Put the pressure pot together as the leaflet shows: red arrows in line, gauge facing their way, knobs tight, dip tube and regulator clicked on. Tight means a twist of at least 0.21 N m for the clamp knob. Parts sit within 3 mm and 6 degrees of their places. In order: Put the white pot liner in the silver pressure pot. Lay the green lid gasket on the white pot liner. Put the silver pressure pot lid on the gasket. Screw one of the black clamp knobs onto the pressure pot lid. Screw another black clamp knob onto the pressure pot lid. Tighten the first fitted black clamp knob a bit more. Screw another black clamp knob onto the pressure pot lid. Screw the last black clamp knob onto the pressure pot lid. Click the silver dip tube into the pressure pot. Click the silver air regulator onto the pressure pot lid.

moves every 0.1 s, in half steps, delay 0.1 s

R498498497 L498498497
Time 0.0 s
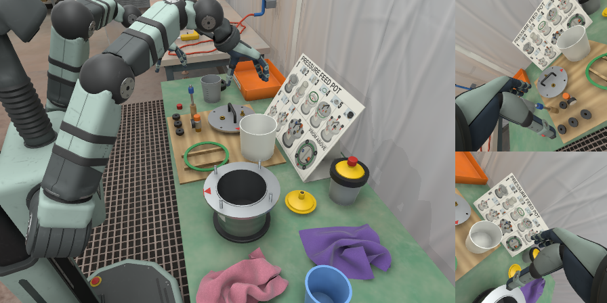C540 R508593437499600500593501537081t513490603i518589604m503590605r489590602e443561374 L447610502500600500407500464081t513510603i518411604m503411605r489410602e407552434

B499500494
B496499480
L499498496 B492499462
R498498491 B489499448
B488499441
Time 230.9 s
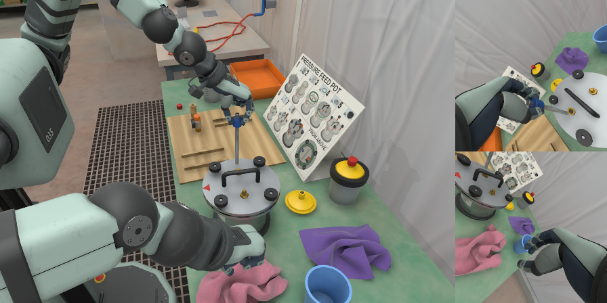C540 R500617317500600500584500555022t513522605i520556605m505556605r492534556e427548263 L502603403499600500401499486014t513475604i519449605m505448605r492464547e426511423

hold
hold
hold
hold
hold
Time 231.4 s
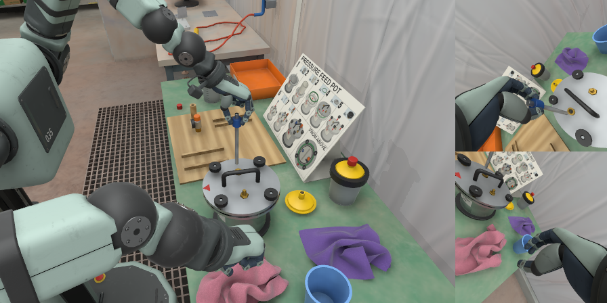C540 R500617317500600500584500555022t513522605i520556605m505556605r492534556e427548263 L502603402499600500401499486014t512475604i519449605m505448605r492464547e426511423

L496498505
L496498508
hold
hold
hold
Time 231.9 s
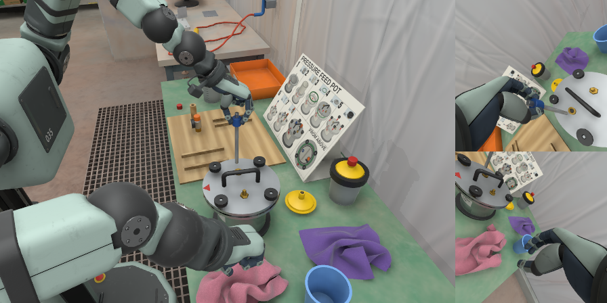C540 R500616317500600500584500555022t513522605i520556605m505556605r492534556e427548263 L502603403499600500401499486014t512475604i519449605m505448605r492464547e425511423

L497500500
L496502495502500499500
L497504492
L498504491500500497500
L498504491e509508496
L498506491502500499500e510510500
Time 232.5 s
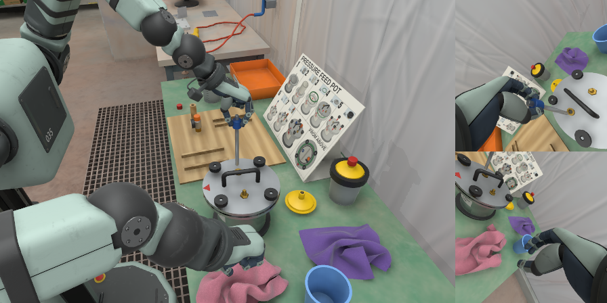C540 R500617317500600500584500555022t513522605i520556605m505556605r492534556e427548263 L502604401500600501401500486014t512475604i519449605m505448605r492464547e426511422

L499506496e512510503
L499508498e514508505
L497508500e512508503
L496510501
L496510501
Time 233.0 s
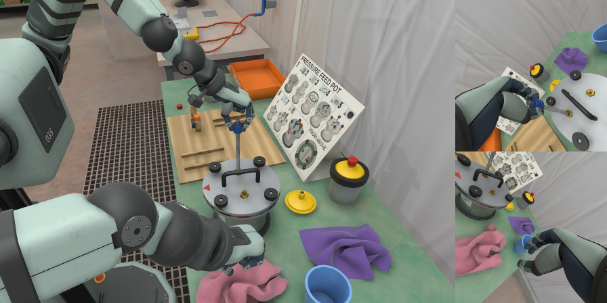C540 R500616317500600500584500555022t513522605i520556605m505556605r492534556e427548263 L502606400501600501401501486014t512475604i519449605m505448605r492464547e428513422

L497510502
L498512501
L498510501
L497506502
L497502502
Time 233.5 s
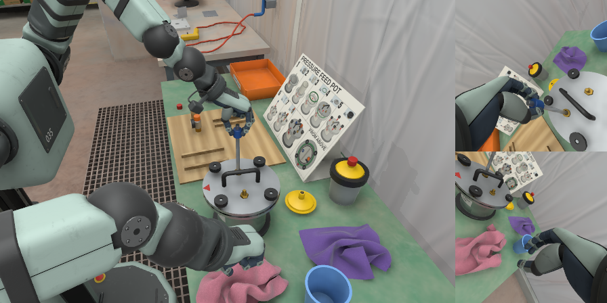C540 R500616317500600500584500555022t513522605i520556605m505556605r492534556e427549263 L502610400501600501401501486014t512475604i519449605m505448605r492464547e430514422

Lt502484495i499507498m500510495
hold
hold
L497514502
L497536502
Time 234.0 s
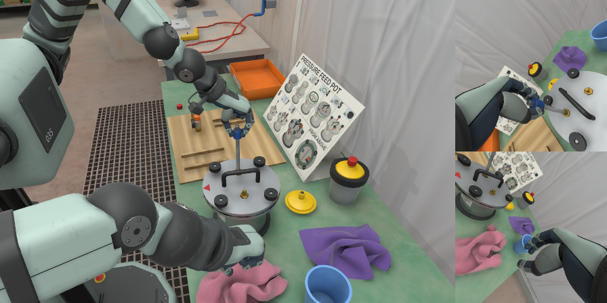C540 R500617317500600500584500555022t513522605i520556605m505556605r492534556e427549263 L502610400501600501401501486014t513476604i520449605m506448605r492464547e430515422

L497554502e537534502
L500564503e546544510
L498568504502500499500e544548505
L498568504e540550500
L497560502e538548507
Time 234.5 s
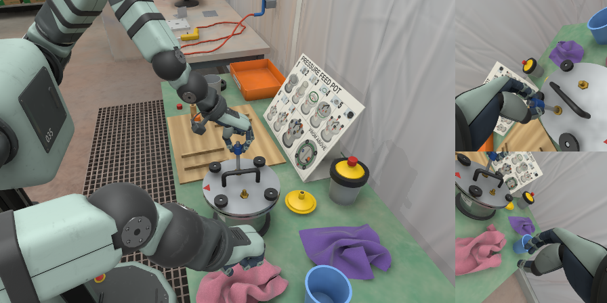C540 R500617317500600500584500555022t513522605i520556605m505556605r492534556e427549263 L502624400501600501401501486014t513476604i520449605m506448605r492464547e439523423

L497548502e532542509
L497528502
L497512502
hold
L497498502
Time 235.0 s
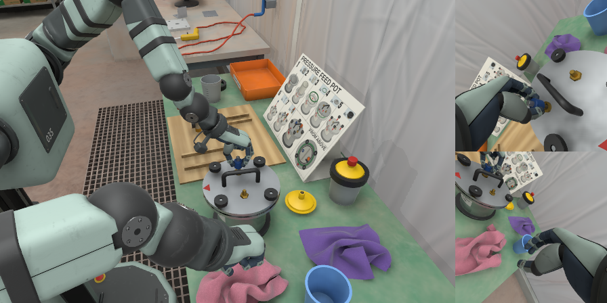C540 R500617317500600500584500555022t513522605i520556605m505556605r492534556e427549263 L502635400501600502401501486014t514476604i520449605m506448605r492464547e445531424

Lt500483494
L497502502t501474489i498512495m499514493
L497506502t502470486i498514494m498516491
L497510502t502469486i498515494m498517491
L497510502
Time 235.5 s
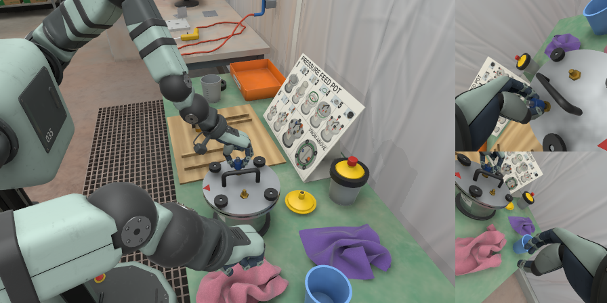C540 R500617317500600500584500555022t513522605i520556605m505556605r492534556e427549263 L502636400501600502401501486013t513475604i520450605m505448605r492464547e445532423

L498510504t502472487m504517491
L499512506
L499512506
L499510506t499473488
L498512507
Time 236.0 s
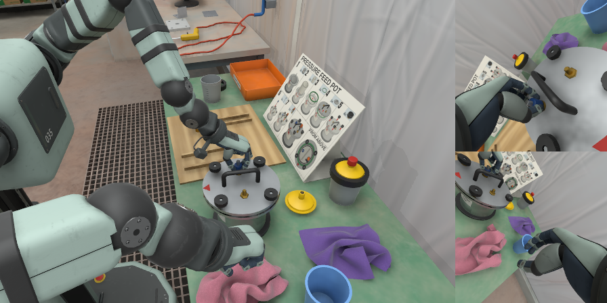C540 R500617317500600500584500555022t513522605i520556605m505556605r492534556e427548263 L502639399501600501401501487009t516472603i521451605m500450604r492464547e447534423

L498516507
L498520507t496473487i496514494m504517490e510518507
L499524508e515526513
L499528508t500472487i496515494m504513494e515526513
L498528507e512524506
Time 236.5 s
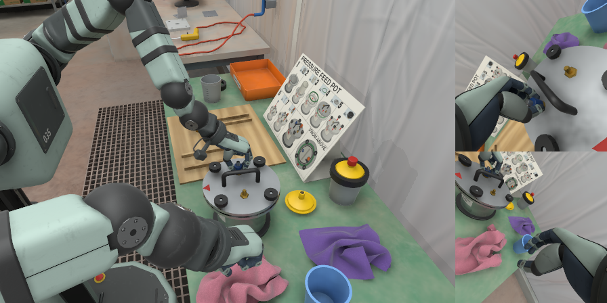C540 R500616317500600500584500555022t513522605i520556605m505556605r492534556e427548263 L502640399503600501401503486011t517473604i520451605m504449604r492464547e448536424

L501500504500500500500e499500496
L499496506
hold
Lt497473487i499512495m498515493
hold
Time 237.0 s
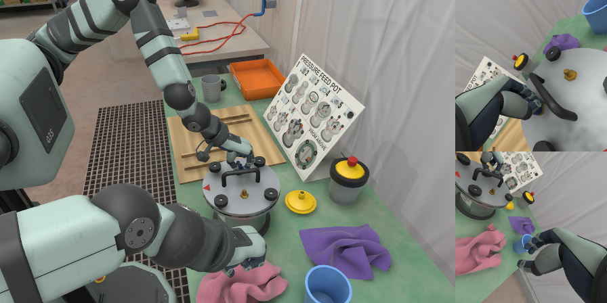C540 R501617317500600500584500555022t513522605i520556605m505556605r492534556e427548263 L503640398503600501401503486000t521464601i517456604m506452604r492464547e448536425

Lt495483491
Li499513494
L493496510501500502500
L493494510501498504500t496484491
L490494510t496486492
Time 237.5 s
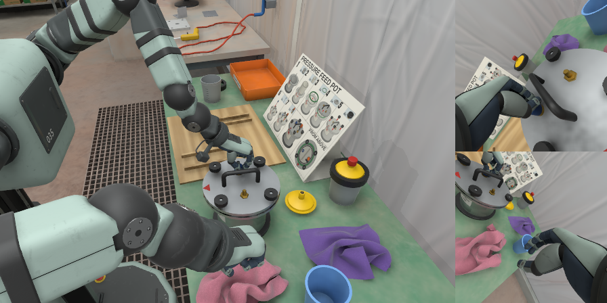C540 R501617317500600500584500555022t513522605i520556605m505556605r492534556e427548263 L504640398503600501401503487000t521458599i514455604m500453604r492464547e448536424

L490492510
L490492510501500502500m504512493
L494498502500500500500i503514494m504512494
Lm503511494
Lm501512494
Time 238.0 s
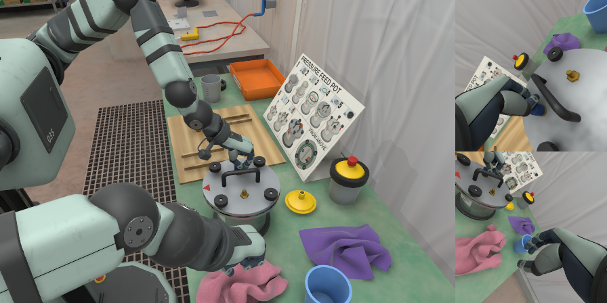C540 R501617317500600500584500555022t513522605i520556605m505556605r492534556e427549263 L504639399502600501401502486000t522454597i514455604m503455603r492464547e448536425

Lt495489494i502513494
hold
Li501514494
L489498498t494489494i498513494
L492488496t493497499i499504498m502505497r500501502
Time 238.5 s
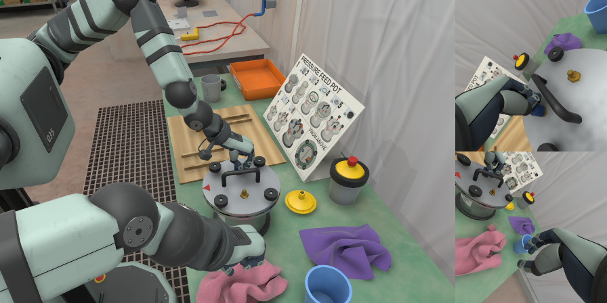C540 R500617317500600500584500555022t513522605i520556605m505556605r492534556e427549263 L504639399502600501401502486000t526455598i519458604m503457603r492464547e448536424

L494478495498500501500t493518505i501488502m502489501r500501504
L495470496498500501500t491532506i502478502m501482501r500503506
L494468499498500501500t489532505m501482501r500502506
L495468504498500501500t492521502i501485501m501485501r500501505
L494472505497500502500m501493500
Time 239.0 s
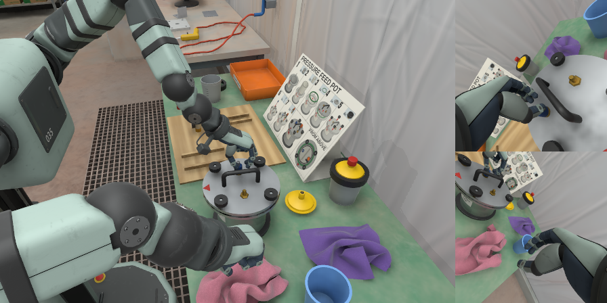C540 R500616317500600500584500555022t513522605i520556605m505556605r492534556e427549263 L504634398501600501401501486026t518479604i519440606m504441605r492467553e446532425

L486482508i500498500
L478490511t499500501i501500499
L483494508
L492496503
hold
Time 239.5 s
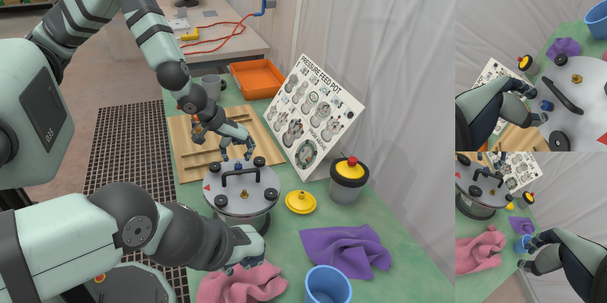C540 R500616317500600500584500555022t513522605i520556605m505556605r492534556e427549263 L501630400500600499401500486041t513488605i520435606m505434605r492467555e443528428

hold
hold
hold
hold
L501516504t499498500i500502500m500501500
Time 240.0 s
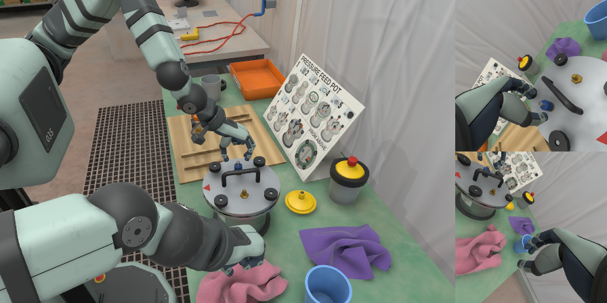C540 R500617317500600500584500555022t513522605i520556605m505556605r492534556e427549263 L501630400500600499401500486040t513487605i520434605m505434605r492467555e443528428

L506532505t499495500i500505500m500505500
L505540504
L501538504t500497499i499502500m500501500
L497524502t501491498i499504499m500503499r500500499
L497506502502500499500t500499500i500501500m500501500r500499500
